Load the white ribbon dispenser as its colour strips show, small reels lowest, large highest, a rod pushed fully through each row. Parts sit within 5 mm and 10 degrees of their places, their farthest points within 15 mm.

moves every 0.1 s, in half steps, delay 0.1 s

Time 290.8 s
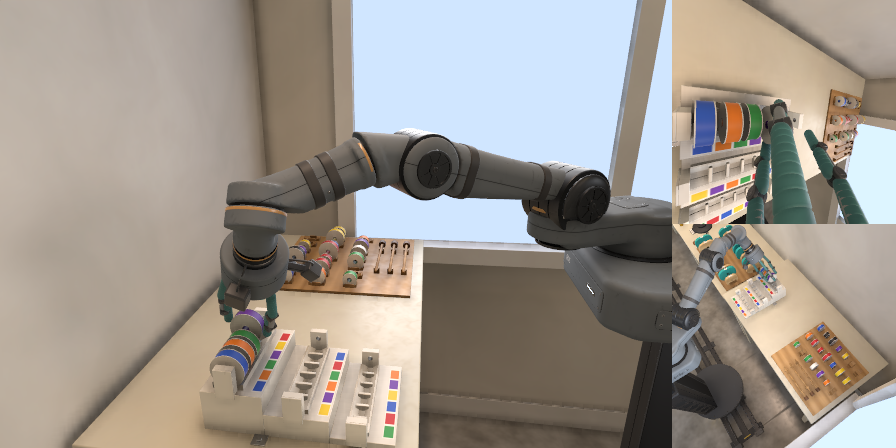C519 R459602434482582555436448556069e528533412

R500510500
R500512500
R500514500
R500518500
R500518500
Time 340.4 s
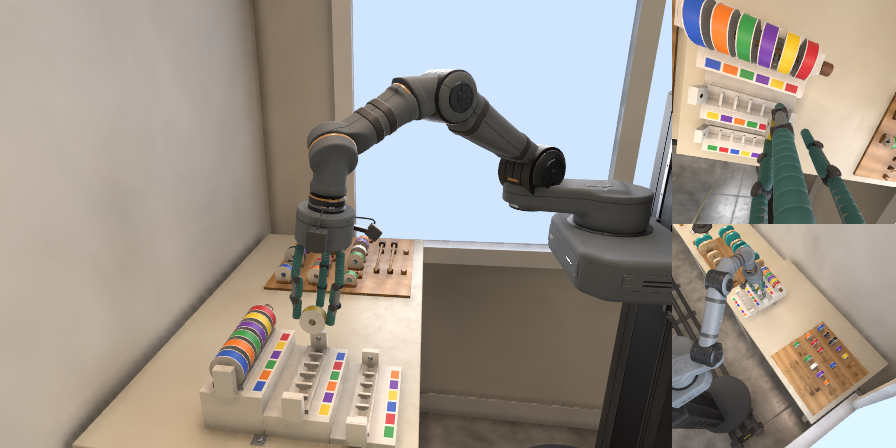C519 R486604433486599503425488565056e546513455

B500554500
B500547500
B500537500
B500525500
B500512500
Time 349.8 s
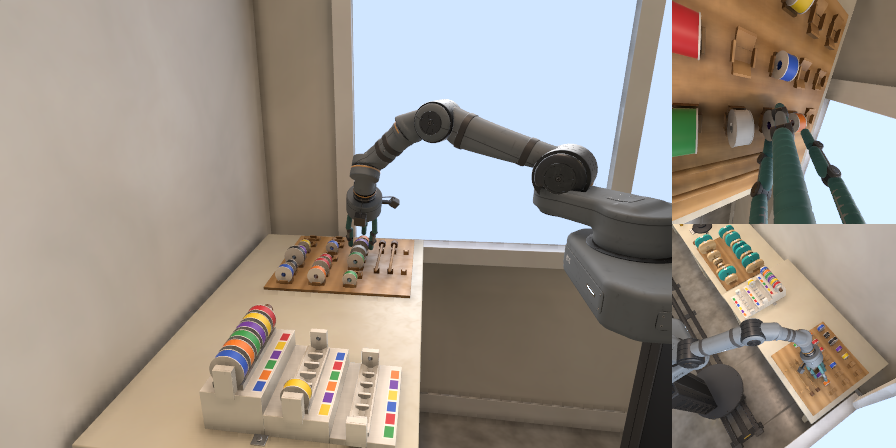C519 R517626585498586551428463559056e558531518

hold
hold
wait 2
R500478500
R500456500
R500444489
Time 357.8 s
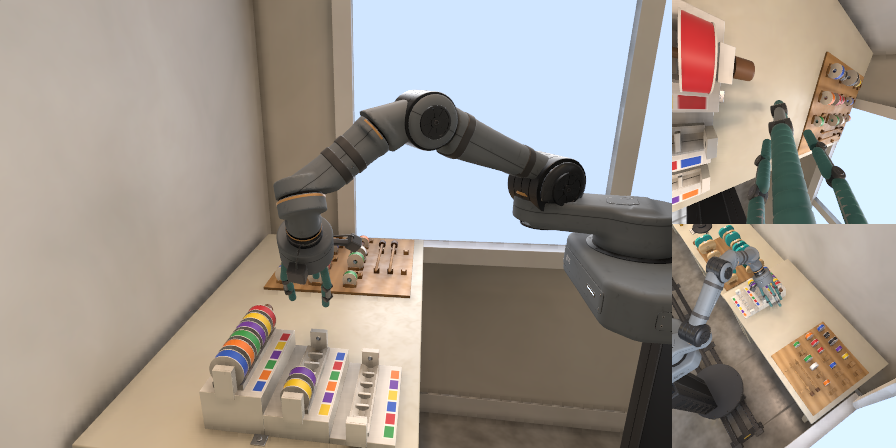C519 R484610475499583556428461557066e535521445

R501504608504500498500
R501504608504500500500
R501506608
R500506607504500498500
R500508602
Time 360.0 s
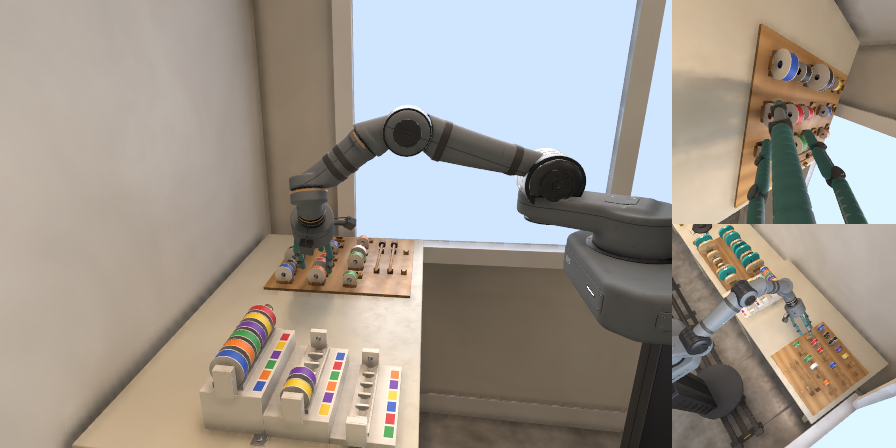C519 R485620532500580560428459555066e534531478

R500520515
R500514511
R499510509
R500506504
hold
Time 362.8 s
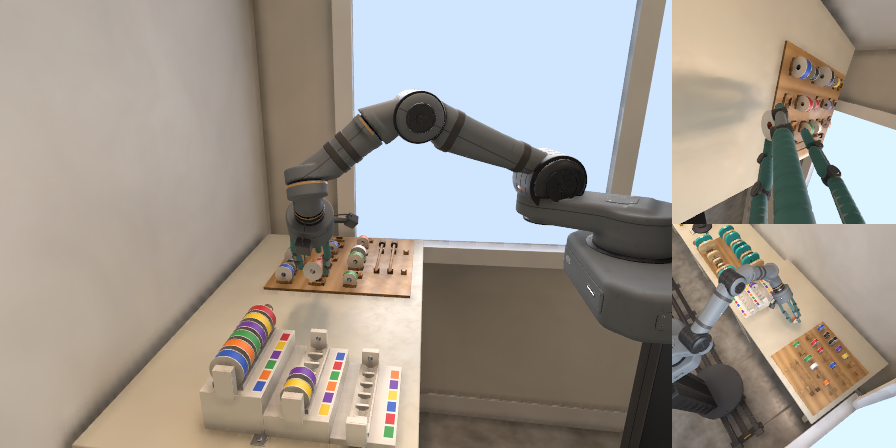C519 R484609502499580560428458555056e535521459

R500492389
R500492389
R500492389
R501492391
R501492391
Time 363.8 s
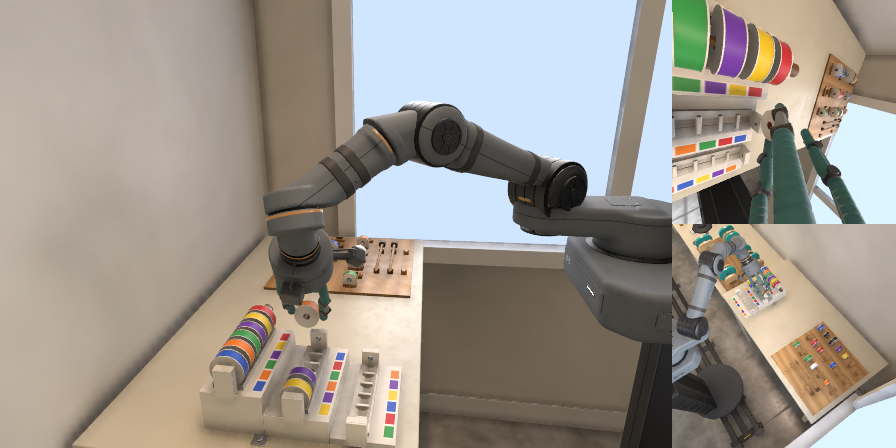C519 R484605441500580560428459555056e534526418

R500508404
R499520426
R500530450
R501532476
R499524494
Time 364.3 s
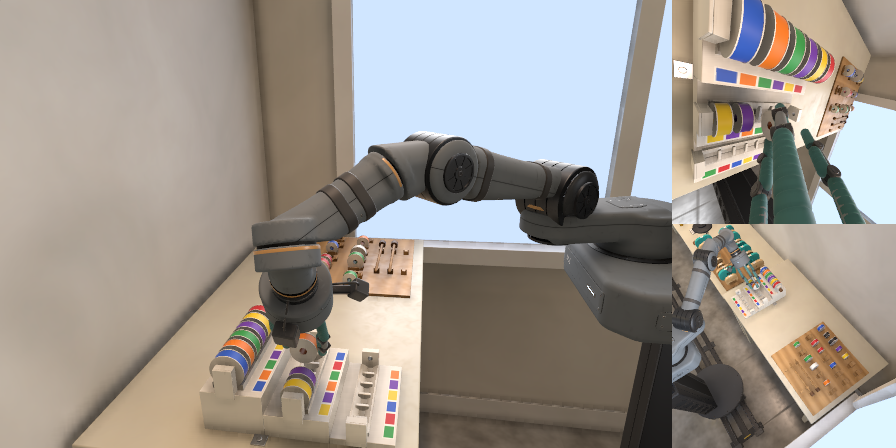C519 R484609421500580560428459555056e533535404

R498514501
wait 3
R500500500
hold
hold
R501506497
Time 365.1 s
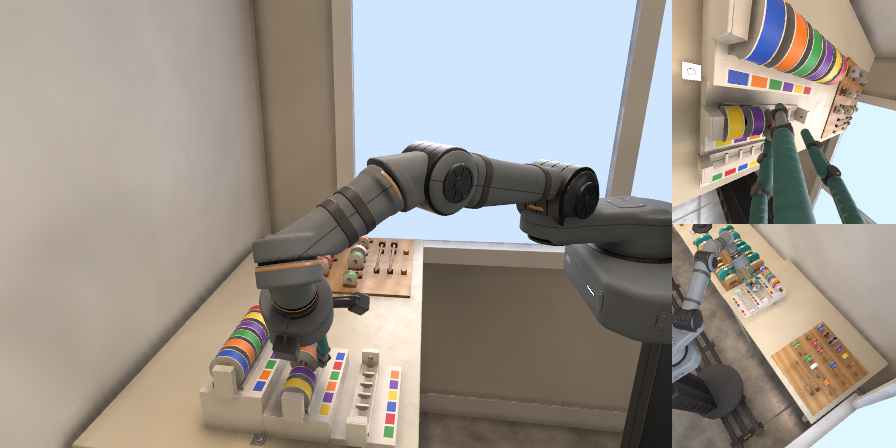C519 R484612420500580560428459555056e533536404

R501510497
R500512500
R500510500
R500510500
R500512500
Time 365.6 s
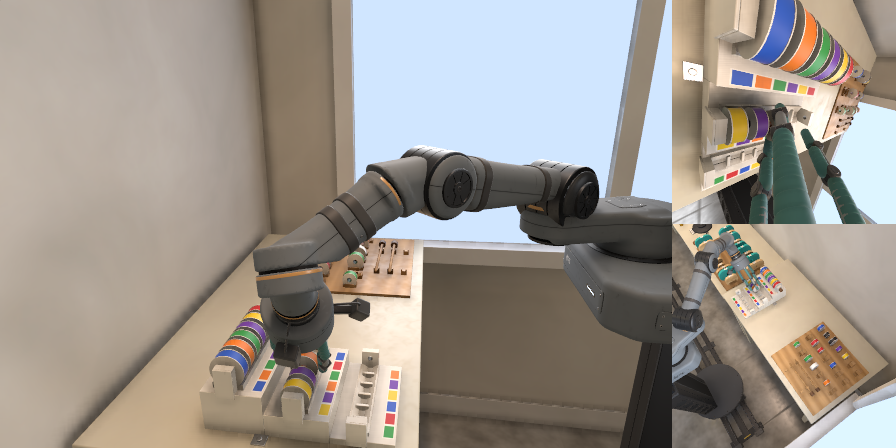C519 R484615420500580560428459555056e532538404

R500516500
R500516500
hold
hold
hold
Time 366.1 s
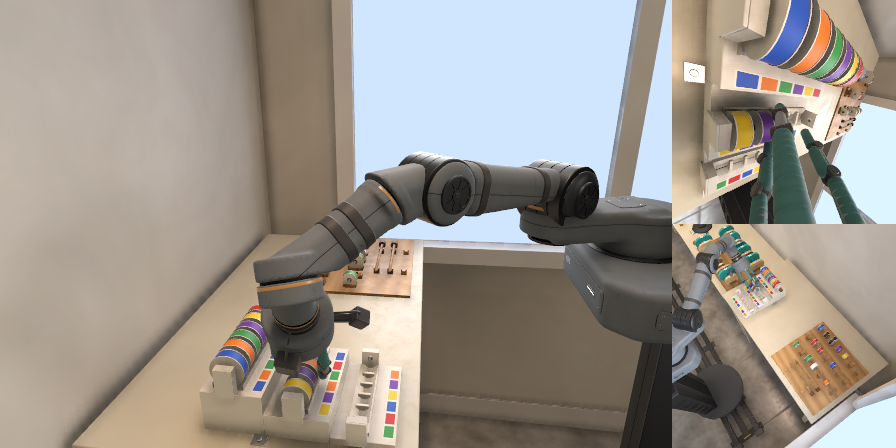C519 R484618420500580560428459555056e532540404

hold
R500500500500502500510
hold
R500500500500500500500
hold
R501490493
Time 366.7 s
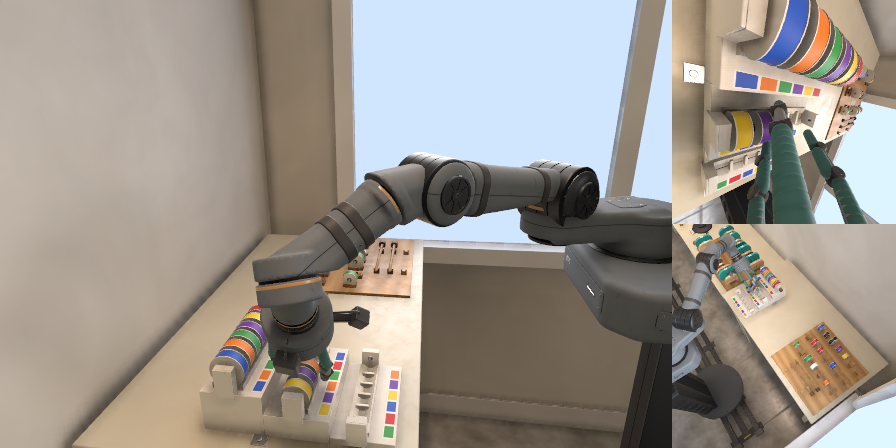C519 R484618420500580560428459556066e532540404

R501472482
R503462492
R507466525
R512478564
R519492594e510456579
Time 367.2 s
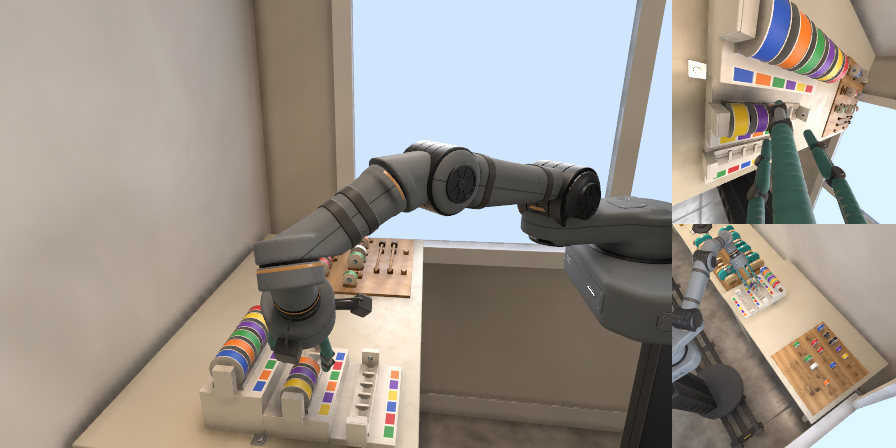C519 R485610422500580560428458555066e534532408

R522498608e512460588
R521500611
R522502608
R522502608
R523502610
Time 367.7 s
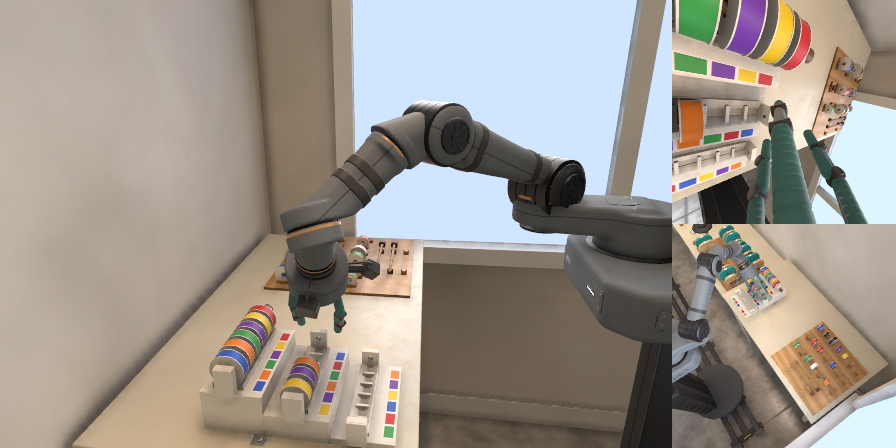C519 R491610451500580560428458555066e538521431

R523502610
R522502608
R521502609
R521502609e522490577
R522500608e523488575
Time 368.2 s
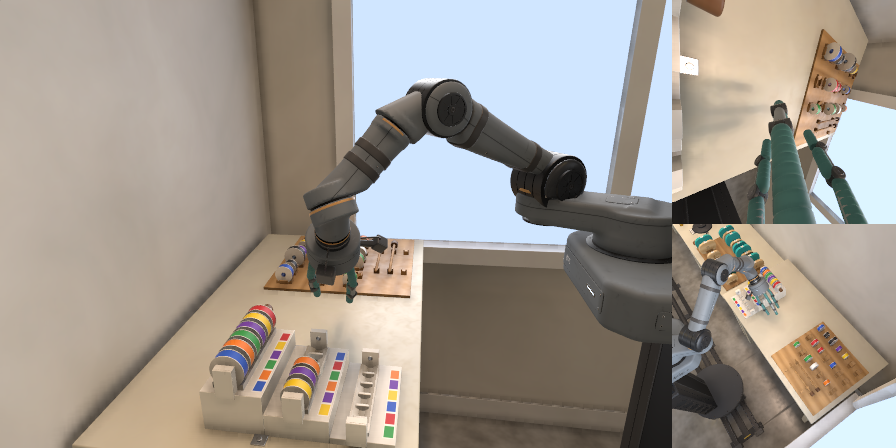C519 R497611478500580560428459556066e542516447

R523500610e520488572
R521502609
R520502607
R522502608500500500500
R522502608
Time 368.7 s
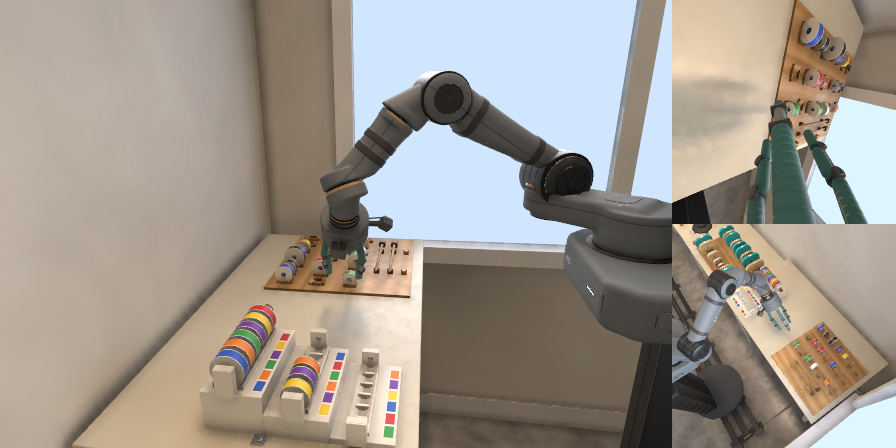C519 R504611511500580560428459556066e548513471

R523504610
R519506605
R518508599
R517508586
R515510570
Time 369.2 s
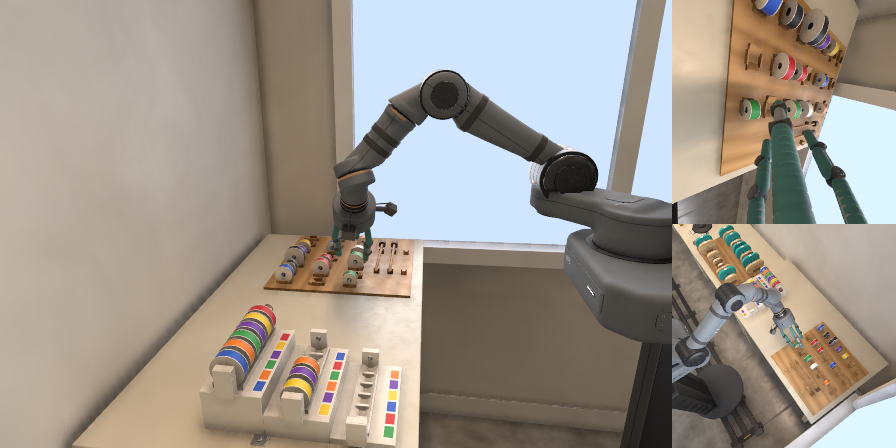C519 R510613539500580560428459556066e553514488

R509510551
R506508534
R503504518
R501500508
hold
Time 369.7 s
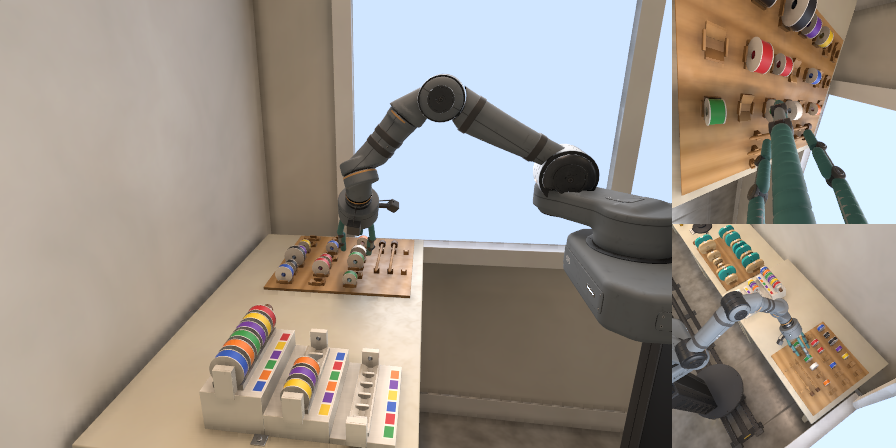C519 R512615550500580560428459556066e554516493

R500500500
hold
hold
R498516512
R499532522
R498538527
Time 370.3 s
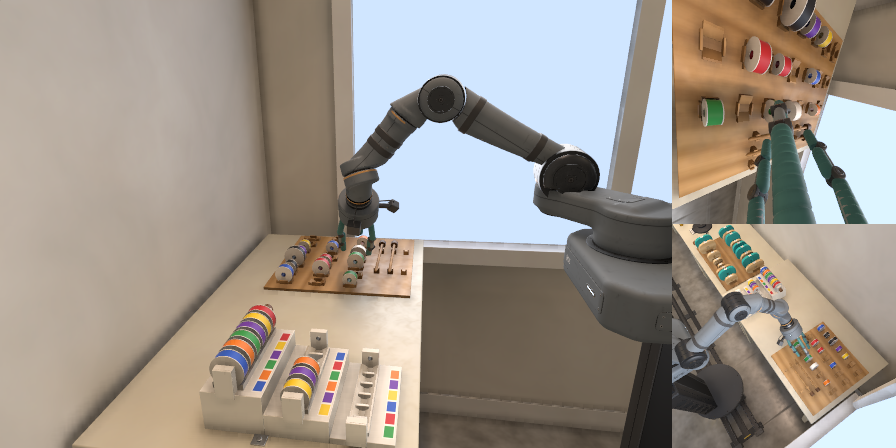C519 R512617551500580560428459556066e553519495

R498534525
R500526520
R500520515
R500514511
R501510506
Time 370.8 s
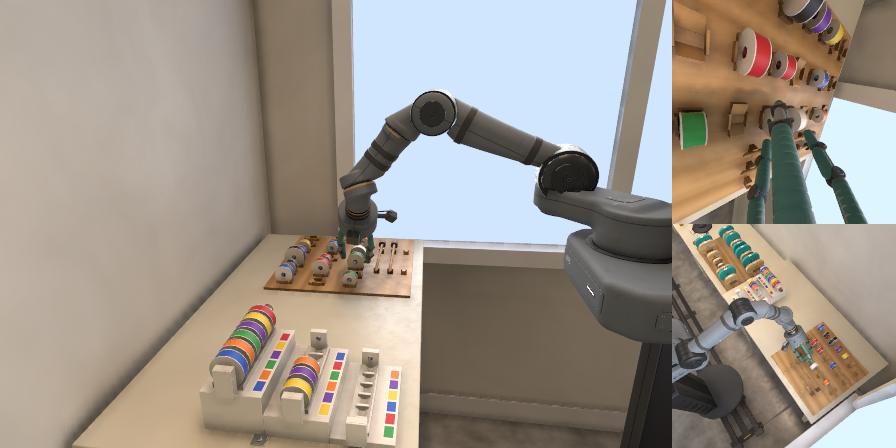C519 R512625557500580560428459556066e551525499

R500504504
hold
hold
R499500498499500498486
hold
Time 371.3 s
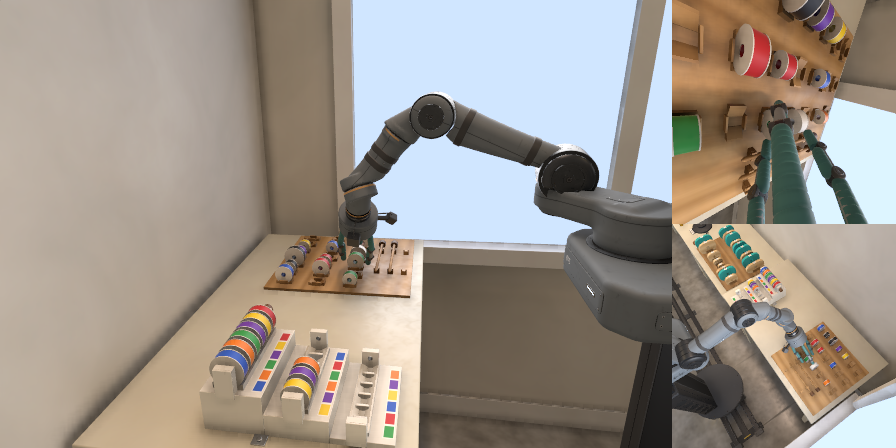C519 R512626558500580560428459556066e551525499

R500502500
R501502502
hold
hold
R500500500500500500494
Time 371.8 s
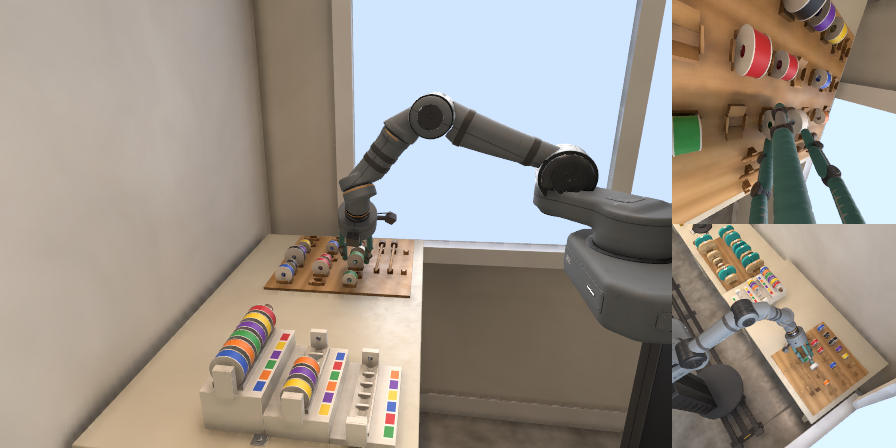C519 R512626558501580560428459556056e551525499

hold
hold
R500480500
R499460498
R498448490
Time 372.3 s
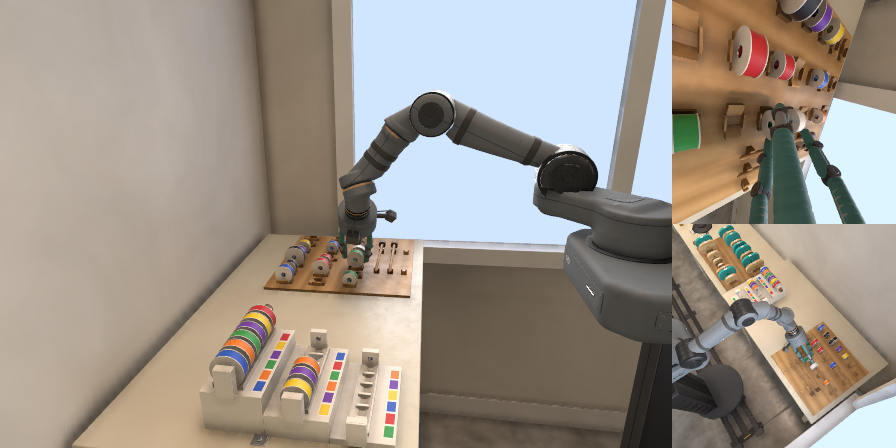C519 R512622558500580560428459556056e552522499

R497446477500500500500e516466482
R490456446
R485466415
R480478398
R479488396
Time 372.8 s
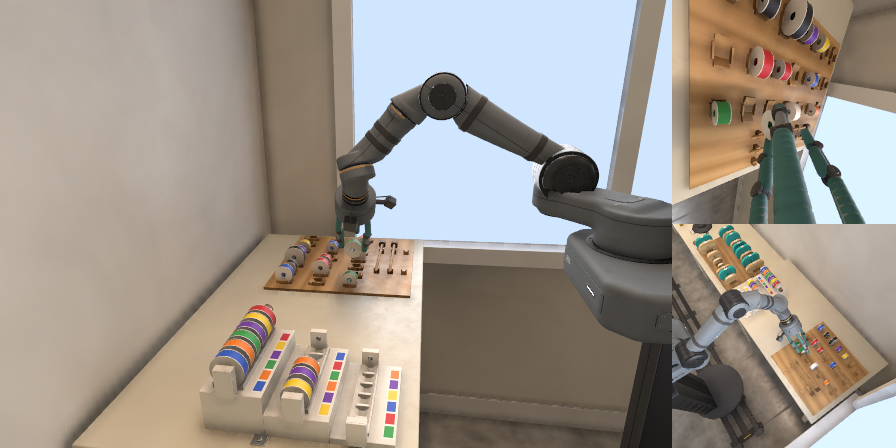C519 R508611541500580560428459555056e553514488

R479492396
R481494395
R481494395
R479492396
R479492396
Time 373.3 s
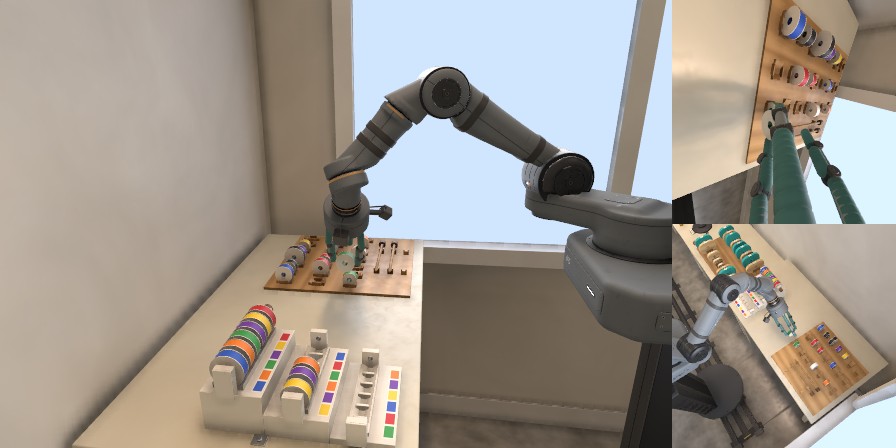C519 R503609512500580560428459556056e548512470

R479494396
R479494396e486510436
R479492396
R482492397
R481494395
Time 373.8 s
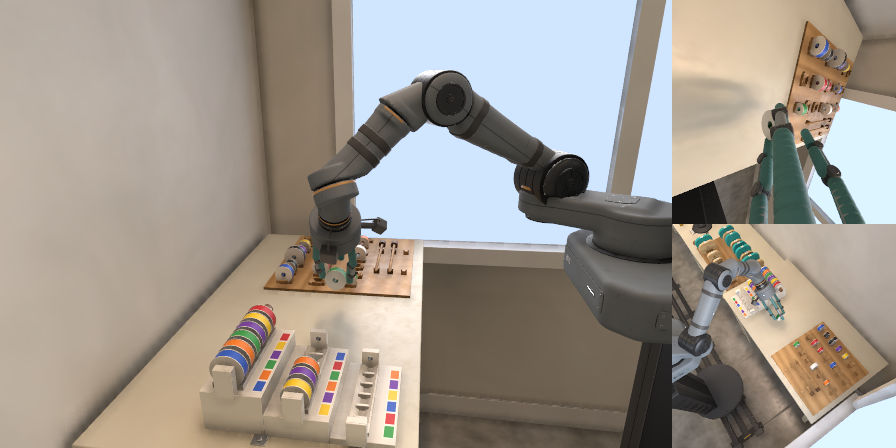C519 R497607486500580559428459556056e544514455

R479494396
R479494396
R479494396
R479492396
R479494396
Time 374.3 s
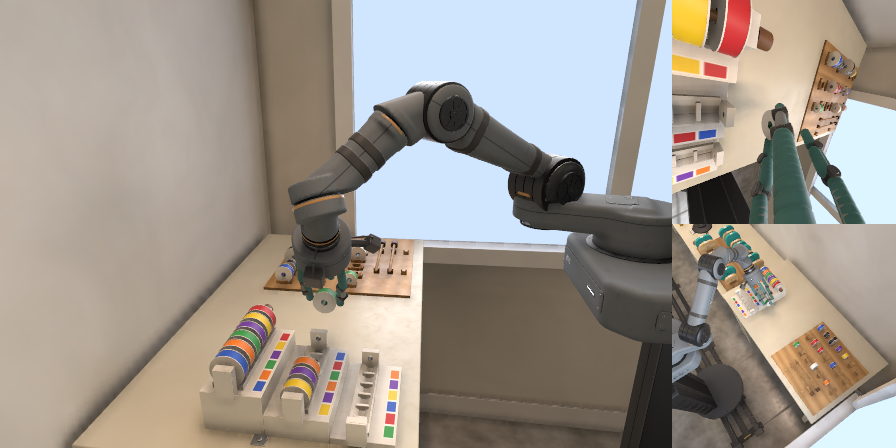C519 R491605455501581559428460556056e538519432

R479496396
R480502402
R482510412
R487522434
R490532456
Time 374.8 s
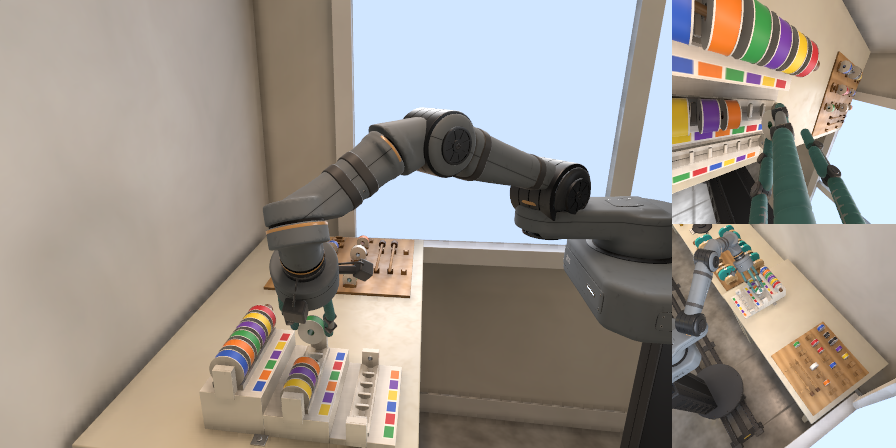C519 R486607430501580560428460556056e534528412

R496530480
R498524494e501520502
R498512501
R499504503
R500500500
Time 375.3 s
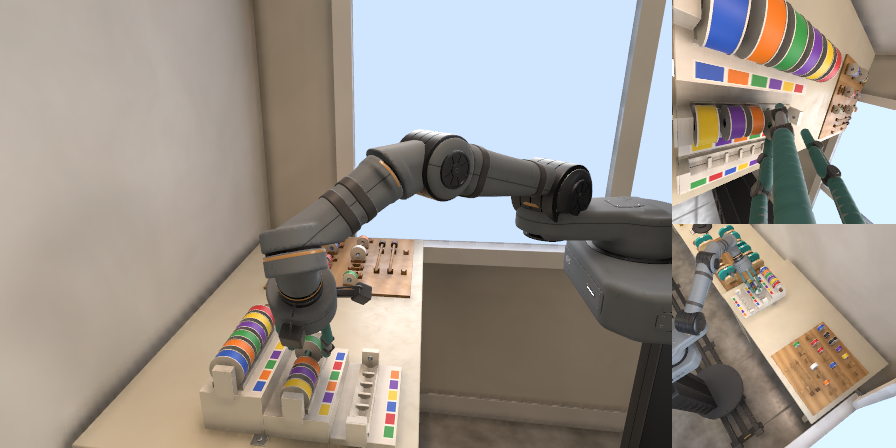C519 R485612427501580559428459556056e533533411

hold
R500500500
hold
hold
R500504500
R499508498
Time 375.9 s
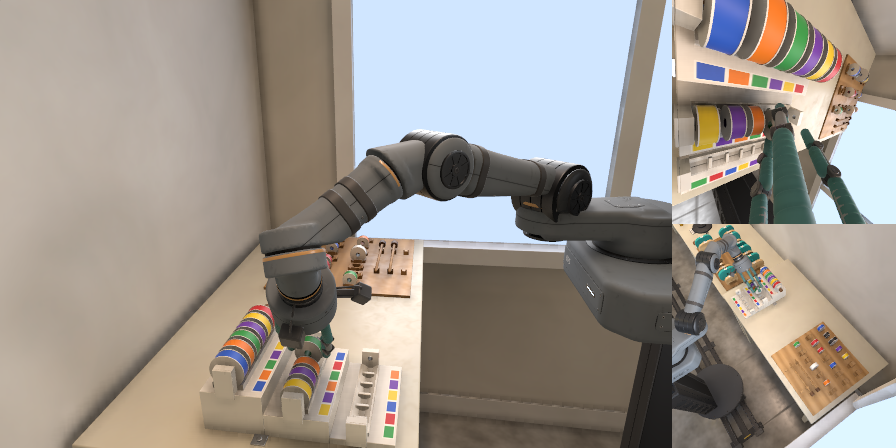C519 R485612427501580559428459556056e533533411

R499510498501500502500
R499510498
R500512500
R500514500
R500514500
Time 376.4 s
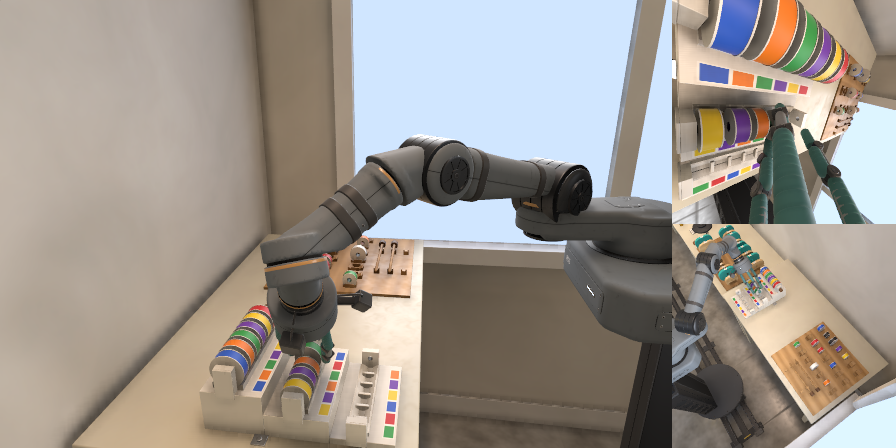C519 R485615427500580560428459556056e533535410

R500514500
hold
hold
R500500500
hold
R500500500500500500510
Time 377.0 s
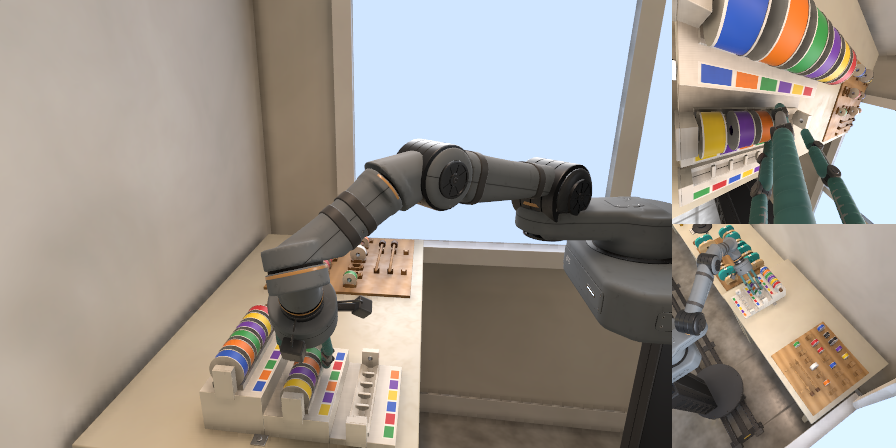C519 R485617427500580560428459556056e533536410

hold
hold
hold
R501498497
R502482488
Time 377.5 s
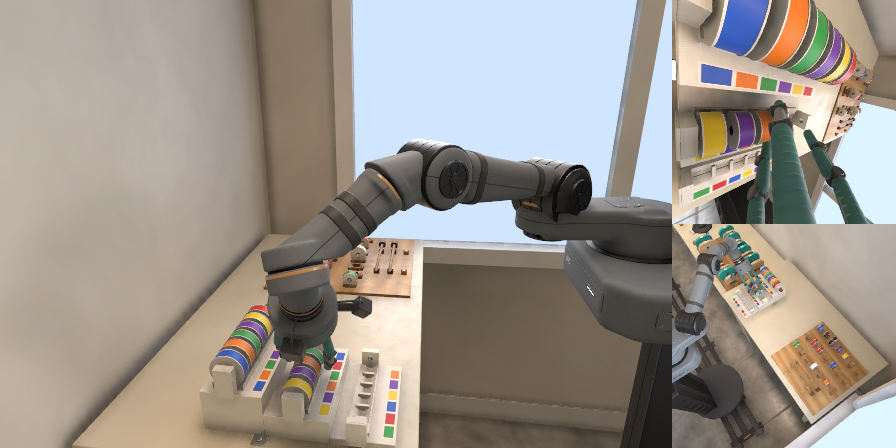C519 R485617427500580560428459556066e533536410

R501464482
R498458501
R498464531
R500480572499500498500
R501492600497500499500
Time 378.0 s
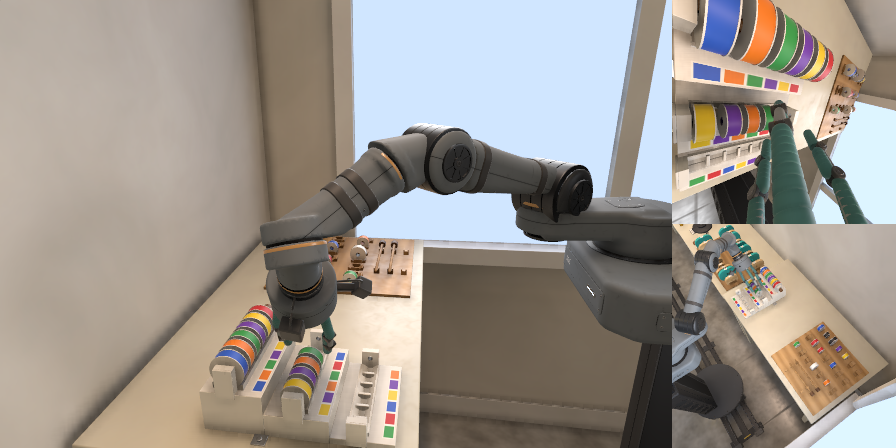C519 R485609432500580559428459555066e534529415

R502500610
R503502608498500501500
R503504608497500499500
R501504608496500500500e506488585
R499504609
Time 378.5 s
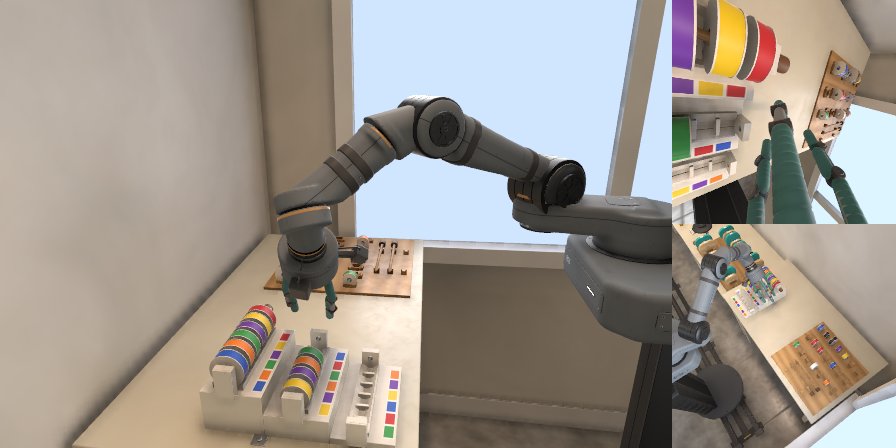C519 R486609462500582557428460556066e536522437

R502504610496500502500
R503504608496500502500
R503504608496500500500
R499504609
R499504609496500502500
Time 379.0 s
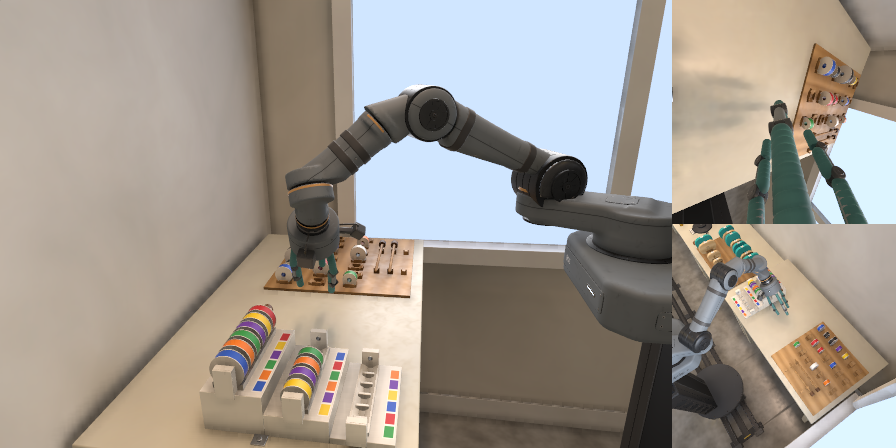C519 R486610492499584555428462558066e538519458

R501504608
R503504610498498501500
R501506608496498502500
R500508607496500502500
R500508600
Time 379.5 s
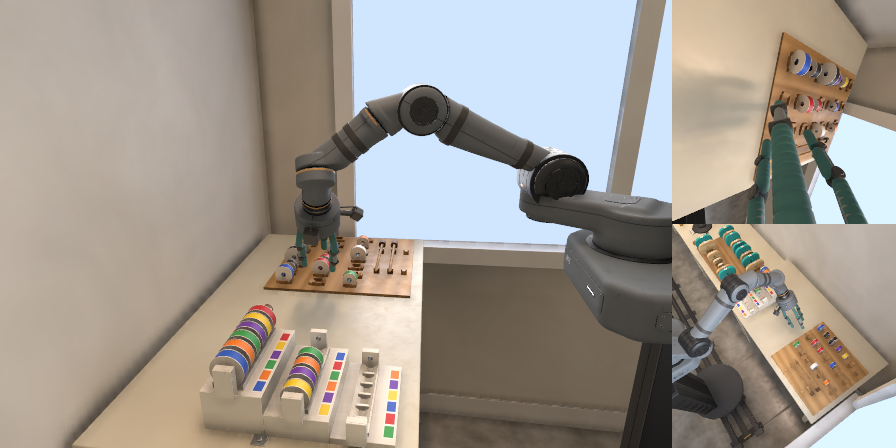C519 R487612522498586552428463558066e540520477

R500508591498500501500
R500510576
R500510561
R498508542
R498506525
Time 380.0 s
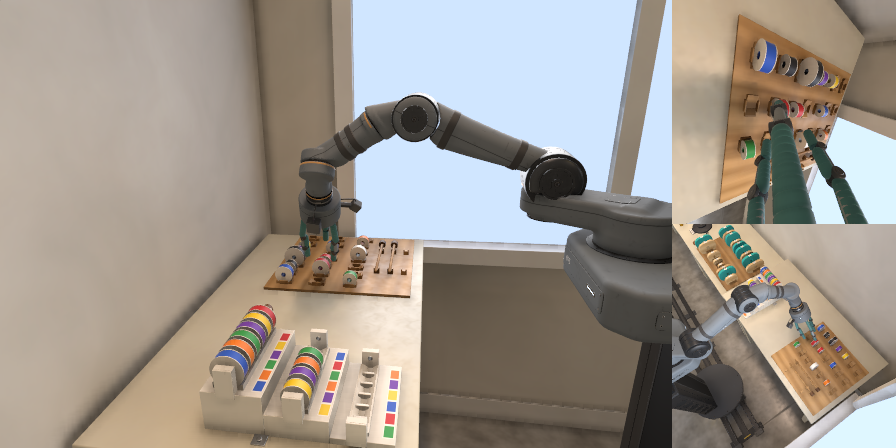C519 R488614541498586551428464559066e540525488

R500504511
hold
R500500500
hold
hold
R499516509
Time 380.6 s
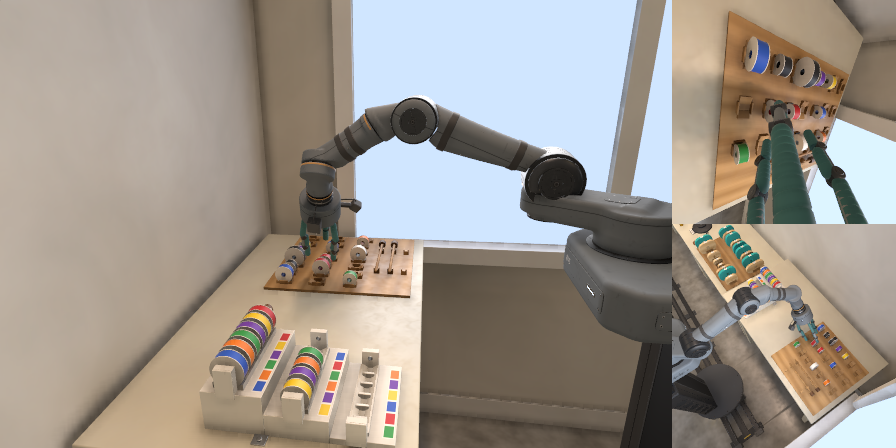C519 R488615543498586551428463559066e540526489

R498532520e498532516
R498538525
R499536522
R498528516
R498522512
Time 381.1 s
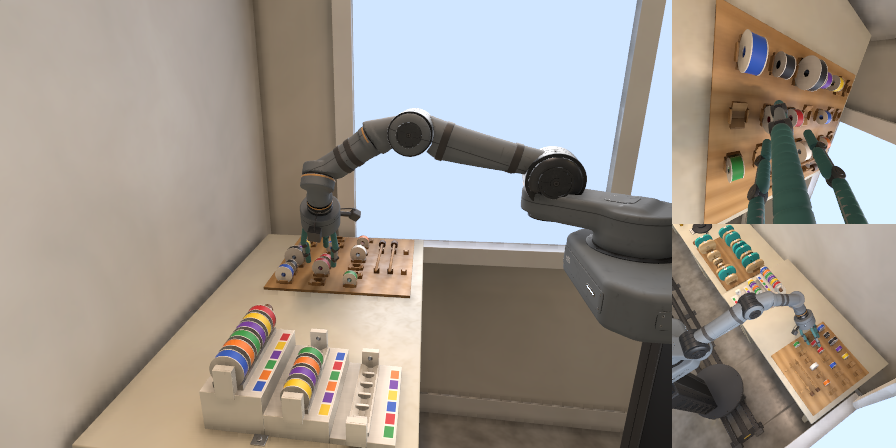C519 R487624548498586551428463559066e539534493

R499516509
R499512509
hold
hold
R500500500500498500486
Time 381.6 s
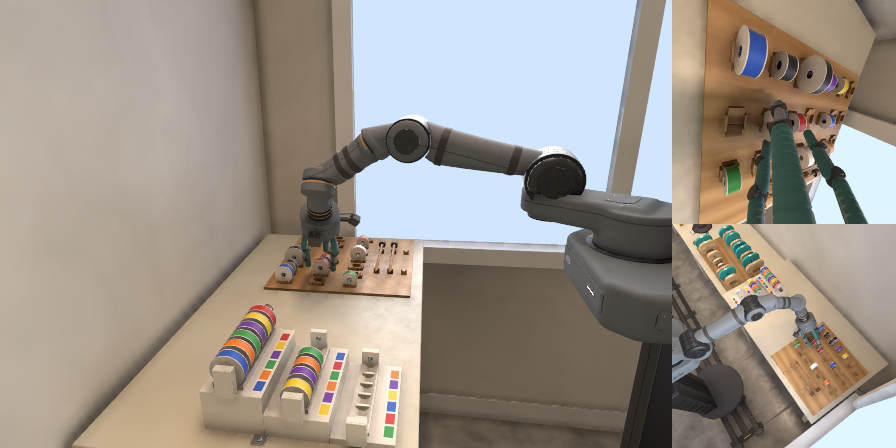C519 R487626550498586551428463559066e538536494

hold
hold
hold
hold
hold
R500500500500500500494
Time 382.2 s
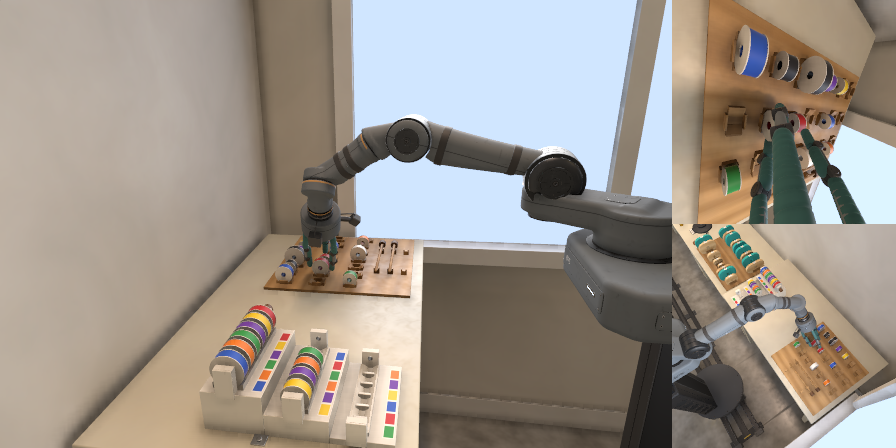C519 R487626550497586551427463558056e538536494

hold
hold
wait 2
R500478500
R501458497
R502446488
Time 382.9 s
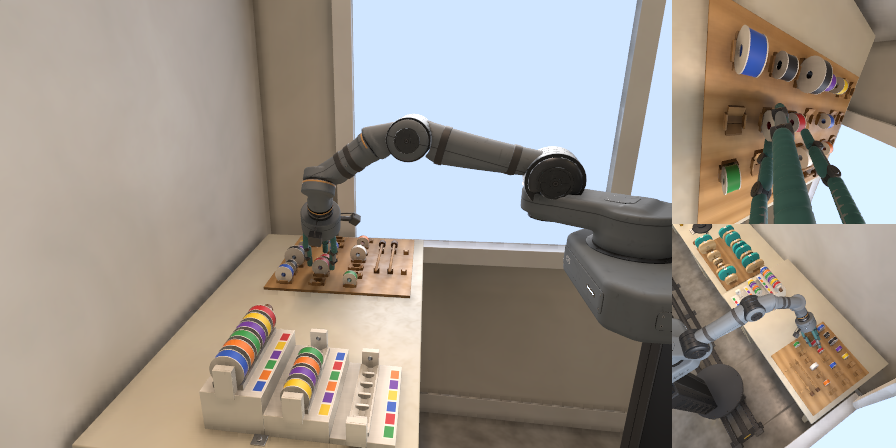C519 R487623550497586551427463558056e539533494

R502446473
R500454439
R499468407502502499500
R501480391502502499500
R501486391
